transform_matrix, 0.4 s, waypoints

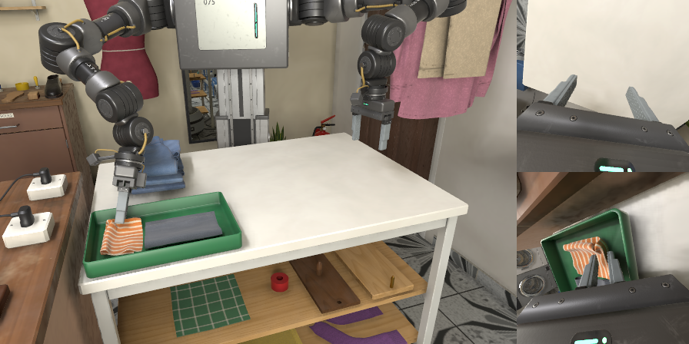R 633 -226 853, 52 -10 -85, -83 -29 -47, 18. L 368 398 950, 0 0 -100, -83 -56 0, 90. Base. Camera 1400 148 1313, -91 -6 -41, -5 100 -2
right matrix: 0.204 -0.832 0.516 0.633 -0.950 -0.295 -0.100 -0.226 0.235 -0.470 -0.851 0.853; gripper: 0.018
left matrix: 0.565 -0.825 0.002 0.368 -0.825 -0.565 -0.002 0.398 0.002 0.000 -1.000 0.950; gripper: 0.090
base: 0.000 0.000 0.000

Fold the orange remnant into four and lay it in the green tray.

right matrix: 0.205 -0.834 0.513 0.625 -0.951 -0.294 -0.099 -0.224 0.233 -0.467 -0.853 0.874
left matrix: 0.565 -0.825 0.002 0.368 -0.825 -0.565 -0.002 0.398 0.003 0.000 -1.000 0.950
